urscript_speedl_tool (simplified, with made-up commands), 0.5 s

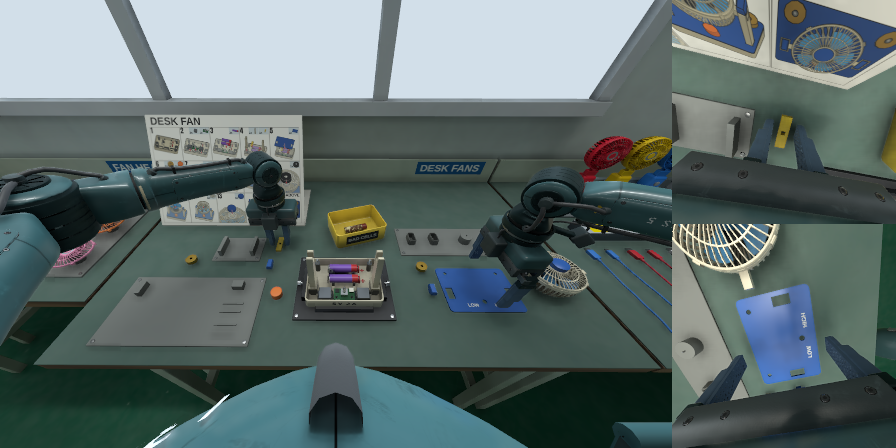R 320 394 277, 1 100 -1, 0 -1 -100, 110. L -151 433 419, 0 100 0, 100 0 0, 30. Base. Head 0 42. Camera 447, 0 67 74, 100 0 0

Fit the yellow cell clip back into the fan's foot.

right: speedl(in_tool([0.000, 0.000, 0.000, 0.00, 0.00, 0.00]), a=5)
right: rq_move(1)
left: speedl(in_tool([0.000, 0.000, 0.000, 0.02, 0.00, 0.00]), a=5)
left: rq_move(255)
set_base([0.000, 0.000, 0.000])
set_head([0.00, 0.00])
